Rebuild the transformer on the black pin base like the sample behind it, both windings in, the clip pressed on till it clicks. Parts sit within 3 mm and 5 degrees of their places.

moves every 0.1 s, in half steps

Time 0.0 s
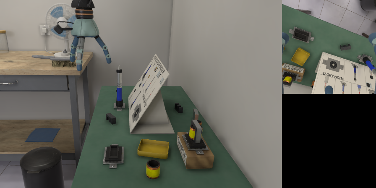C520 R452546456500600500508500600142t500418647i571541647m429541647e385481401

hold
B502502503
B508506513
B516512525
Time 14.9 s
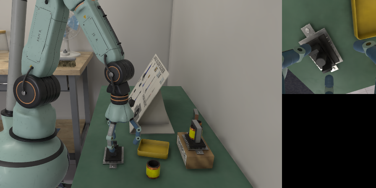C520 R484609426500600497559498419082t500457646i548528647m458524648e434480454

R534442507500498500500t500494500i495497500m499500499
R565440510
R592442513500496500500
R604452512i498499500
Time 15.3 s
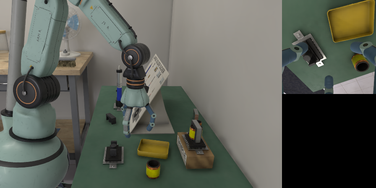C520 R500595428500600497561498421083t500451646i543525647m457525647e433480454

R610458512500496500500
R610462515503494500500
R610466520503494500500
R610472529501494499500
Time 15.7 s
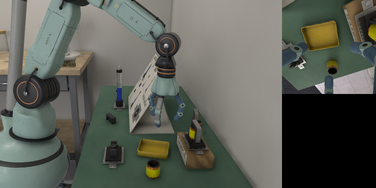C520 R524587432499600498564499423082t500451646i543524647m457525647e447485452

R608478539501494499500
R603484554503494497500
R596494566503496497500
R585506579501496499500
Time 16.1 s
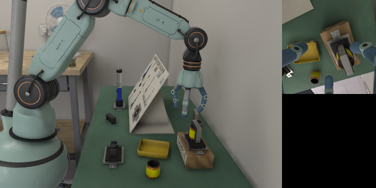C520 R546584444499600499567500425082t500451646i543524647m457525647e462494453

R577518587501494499500
R567530594503494497500
R557540592503496497500
R547554588501496499500
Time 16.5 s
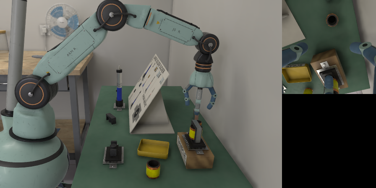C520 R561591465500600500569500428082t500451646i543524647m457525647e475506459

R535564575501496499500
R524564554501496499500
R515558536
R507546519
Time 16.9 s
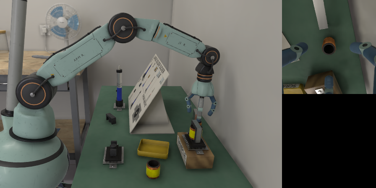C520 R565603475499600500571500429082t500451646i543524647m457525647e483516464

R501532507
R499516501
hold
R500500500
hold
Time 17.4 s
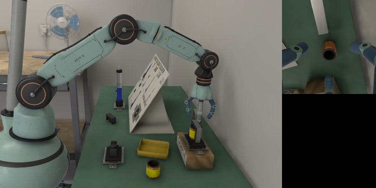C520 R565607476500600500571500429082t500451646i543524647m457525647e484517465

hold
hold
R500500497
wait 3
R500502500t500512500i490494500m510494500
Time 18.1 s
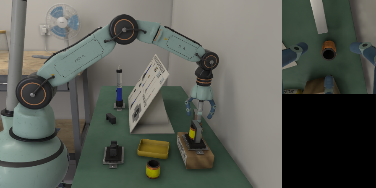C520 R565607475500600500571500429082t500451646i543524647m457525647e484517464

R499506501
R499508501t500512500i489494500m510494500
R500506500t500512500i489494500m511494500
R500504500500506500500t500502500i497498499m504498499
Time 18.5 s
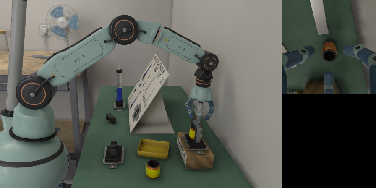C520 R565608476500600500571500429059t500463646i532519647m467519647e484518464

R500506500500512500500t500507498i491495497m509495497
R499516501500512500500t500501500i498499499m502499499
R499526501499508499500t500507499i492496498m507496498
R500524500t500501501i500500501m500500501
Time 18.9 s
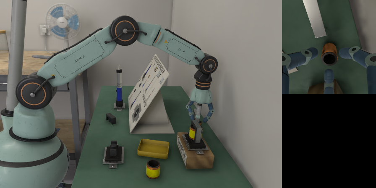C520 R565612476500600500565500424042t500470646i525514645m475515645e484519465

R500518500t500502500i497498500m503498500
R499510499t500498501i503501502m497502502
Rt500504499i495497499m505497499
Rt500499501i502501501m499501501
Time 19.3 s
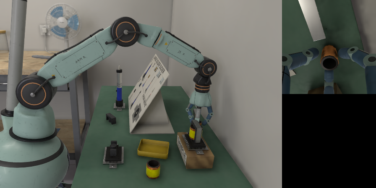C520 R565614476500600500565500424040t500471646i524514646m475514646e485519465

hold
Rt500503501i498499501m502499501
Rt500505500
Rt500506500
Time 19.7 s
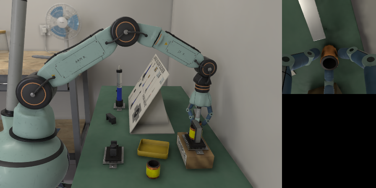C520 R565614476500600500565499424035t500475647i522513647m478513647e485519465

Rt500506500i496498500m504497500
Ri496498500m504497500
Rt500501500i499500500m502499500
Rt500505497i493496497m506497497
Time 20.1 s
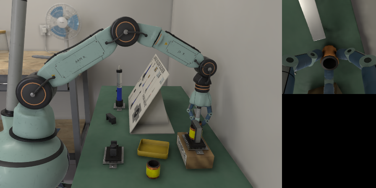C520 R565614476500600500565499424029t500478647i520512647m480511647e485519465

Rt500510495i487492493m512493494
Rt500514494i483490491m516491492
hold
hold
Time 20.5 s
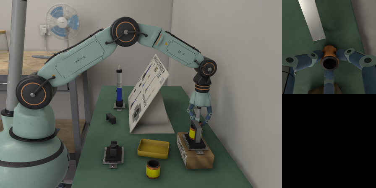C520 R565614476500600500565499424026t500480646i519512646m482511646e485519465

R500480500i485490492
R499458496t500508497i490492495m510495496
R491438476500502500500
R482424451501504501500t500509496i489492494m510494495
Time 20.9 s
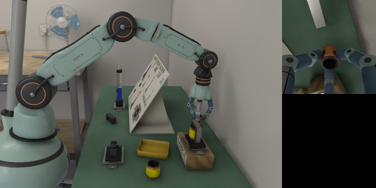C520 R564606473501600500565499424027t500479647i519511646m482511646e482515464

R465426431501506501500t500511495i487491493m512493493
R449434416500508500500t500512494i485491492m514492492
R430448412499508501500t500513494i484490492
R419460411499508501500
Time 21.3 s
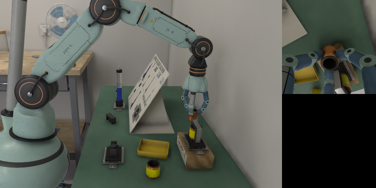C520 R551591454501600500560500420026t500480646i519511646m482511646e471501457

R412474418499508501500
R405482422500510503500
R399488428500510503500
R396492436499510501500
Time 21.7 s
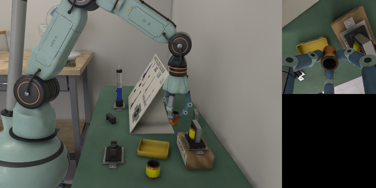C520 R532588439501600501555500416026t500480646i519511646m482511646e454489453

R388498449499510501500
R382502457500510503500
R379510468500510503500
R380518478499508501500
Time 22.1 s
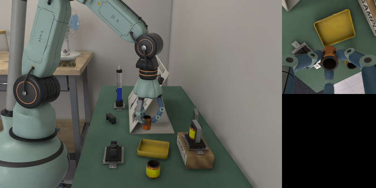C520 R504589429501600501547500412026t500480646i519511646m482511646e436481454

R382526480499508501500
R390532480500506503500
R411538482500504503500
R437540485497504503500
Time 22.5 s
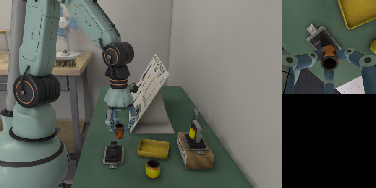C520 R482596425501600501544500410026t500480646i519511646m482511646e424478457

R463536490
R485528495
R497516500
hold
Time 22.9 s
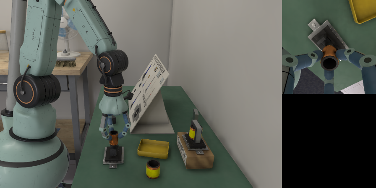C520 R479601425500600500543500410026t500480646i519511646m482511646e425478457

Ri485489492
hold
R500500500
R497504500
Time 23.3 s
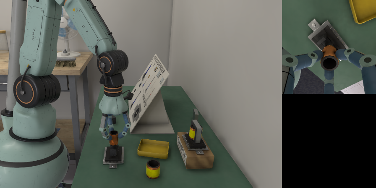C520 R479601425500600500543500410026t500480646i519511646m482511645e425478457

R497508500
R500510500
R500510500
R500508500
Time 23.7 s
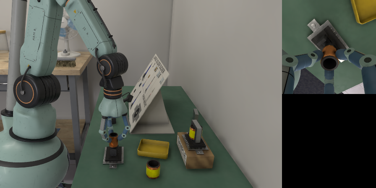C520 R479604425500600500543500410026t500480646i519511646m482511645e427479456

R500508500
R500510500
R500510500m513492494
R500510500
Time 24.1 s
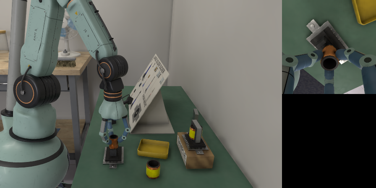C520 R479606425500600500543500410026t500480646i519511646m482511646e428479455

R500510500
R500510500
R500510500
R499510501
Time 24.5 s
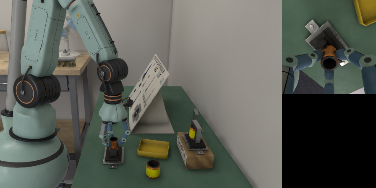C520 R479608425500600500543500410026t500480646i519511646m482511646e430479454

R500508500
R500504500
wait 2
Rt500506497i492494496m507495497
Rt500499500i499500500m501500500
R500496500t500498500i502501500m498501500
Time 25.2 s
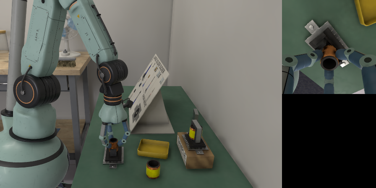C520 R478609425500600500543500410028t500478646i520511646m482511646e431480454

R500492500t500496500i504502500m497502500
R500480500t500490500i509505500m491505500
R501468499t500483500i514508500m486508500
R510460493t500487500i511507500
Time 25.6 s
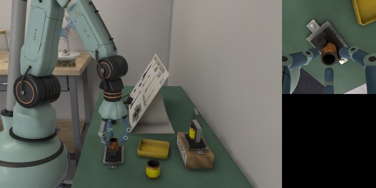C520 R479605425500600500543500410047t500468647i528516647m474515646e427479456

R523458484501502501500i506504500
R546468467501504501500
R569484454500506500500
R585498442500506500500
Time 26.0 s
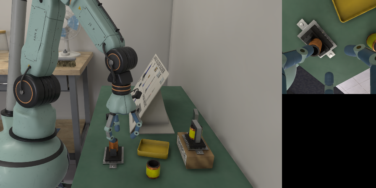C520 R488598418500600500541501409062t500461646i534519647m466520646e432480453

R591506439500506500500
R588512439499506499500
R578520446500506497500
R561528459500504497500
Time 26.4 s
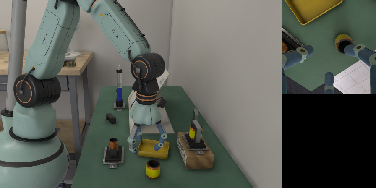C520 R507600405499600501536501407062t500461646i534519647m466520646e449486443

R542534472499504499500
R522532485
R507528496
R500514500
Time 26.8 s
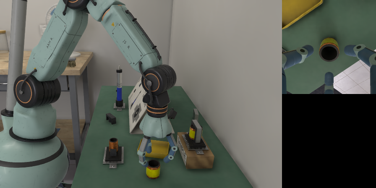C520 R513607401499600501535501406062t500461646i534519647m466520646e457490439

R500504500
hold
hold
R499508501499506499500
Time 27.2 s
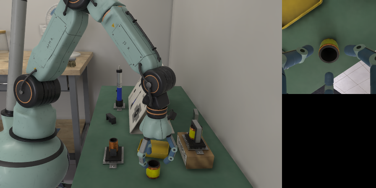C520 R513608401500600500534500406062t500461646i534519647m466520646e457490439

R500516503499512499500
R500522503500512500500
R500526500500508500500
R500524500
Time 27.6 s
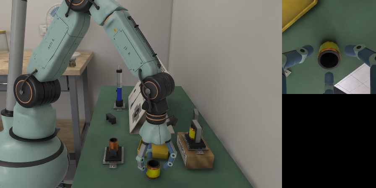C520 R513613401500600500527500404062t500461646i534519647m466520646e459492438

R500518500
hold
R500502500
hold
hold
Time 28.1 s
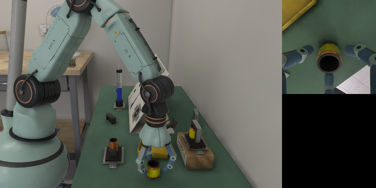C520 R513614401501600500527500404062t500461646i534519647m466520646e460493437

Rt500511500i490494500m510494500
Rt500512500
Rt500512500i490494500m510494500
Rt500502499i497498499m503498499
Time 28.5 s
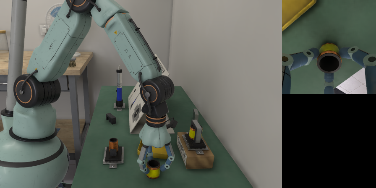C520 R513614401501600500527500404040t500472646i525514646m475514646e460493437

Rt500506498i492495497m508495497
Rt500511496i486492494m513492494
Rt500513496i484491493m516491494
hold
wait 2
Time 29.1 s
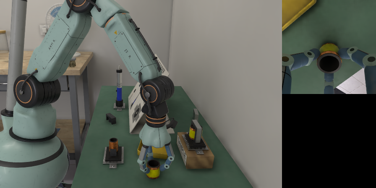C520 R513614401500600500527500404038t500474646i524513646m476514646e460493437

R500480500
R496456504500502500500
R475436518
R452422534500504500500
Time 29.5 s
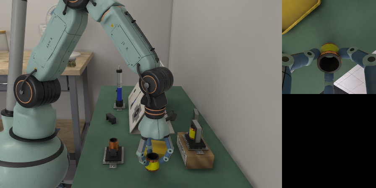C520 R512608402501600500526500404038t500474646i524513646m477514646e454489441

R428422549500506500500
R411430560500508503500
R405448565500508503500
R406468564501508501500
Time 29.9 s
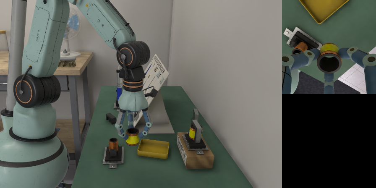C520 R493591415501600499521499402038t500474646i524513646m477514646e432480453

R418494556
R436516543500504503500
R464530526
R487528510
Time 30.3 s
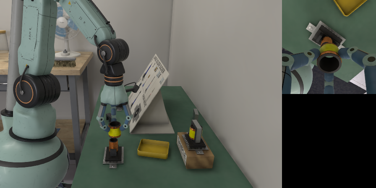C520 R479594424500600499518499402038t500474646i524513646m477514646e419478459

R497518503
hold
hold
hold
R499500499
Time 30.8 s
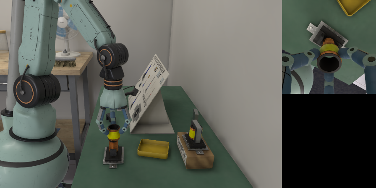C520 R479596425500600499518499402038t500474646i524513646m477514646e421478458

R497504500
R497508500
R499510501
R500510500
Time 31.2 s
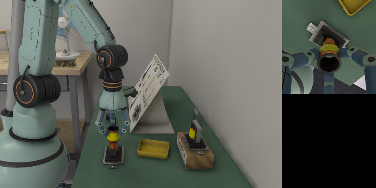C520 R479597425500600499518499402038t500474646i524513646m477514646e422478458

R500510500
R500512500
R500512500
R500510500
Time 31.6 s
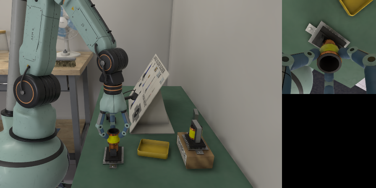C520 R479600425500600499518499402038t500474646i524513646m477514646e424478457

R499510501
R500510500
R500510500
R500510500
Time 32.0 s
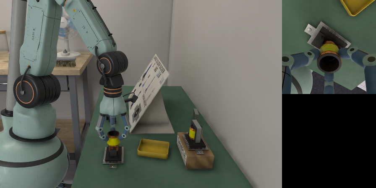C520 R479602425500600499518499402038t500474646i524513646m477514646e426478456

R500510500i484493493m515491493
R500510500
R500510500
R500510500
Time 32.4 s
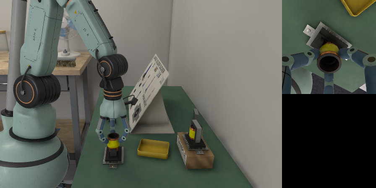C520 R479605425500600499518499402038t500474646i523514646m476513646e428479456

R500510500
R500510500
R500510500
R500510500
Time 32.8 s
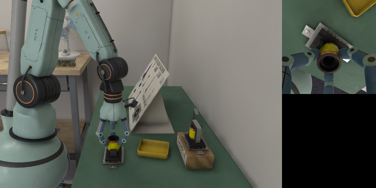C520 R479607425500600499518499402038t500474646i523514646m476513646e430479455

R500510500
R500508500
hold
hold
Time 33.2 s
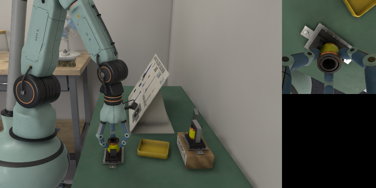C520 R479609425500600499518499402038t500474646i523514646m476513646e431480454

hold
Rt500508497i489494496m512494495
R500498500t500503499i496498499m504498499
R500496500t500499500i501501500m499500500
R500492500t500497500i503502500m497501500
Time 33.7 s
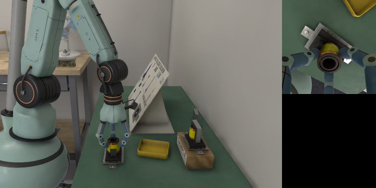C520 R479609425500600499518499402040t500473646i524514646m475514646e431479454

R500478500t500495500i504502500m496502500
R500462503t500482500i514508500m485509500
R497454520t500478500i518510500m482511500
R496458542501502501500t500483500
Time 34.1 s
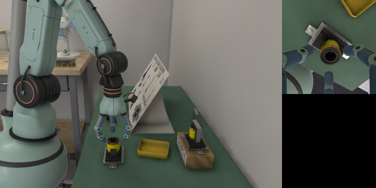C520 R478601427500600499518499402068t500457647i535521647m464521647e424478457

R496474575
R494492605500502500500
R489510620500504500500
R481522623503504500500
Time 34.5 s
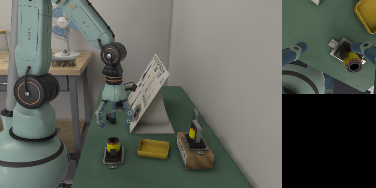C520 R477599447500600498516498401085t500449646i544525646m456526646e414477457

R472516619504504502500
R461506616503504500500
R454506615503504500500
R454512606
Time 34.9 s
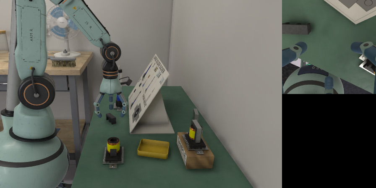C520 R470601473500600499513499401086t500449646i544525646m456526646e413477453

R462524588504502502500
R473534564
R483536538
R492532515501502501500
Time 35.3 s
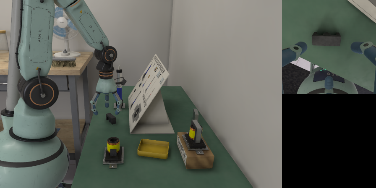C520 R464607488500600500512500401086t500449646i544525646m456526646e420477454

R497520503
hold
R500500500
hold
